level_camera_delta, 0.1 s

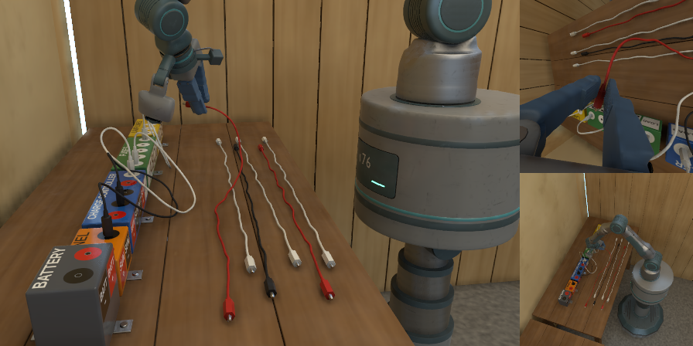R -137 208 1024, 17 80 57, -21 60 -77, 11. Base. Camera 1160, 0 34 94, 100 0 0

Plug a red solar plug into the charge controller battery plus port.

R495485460523476487489 B500500500
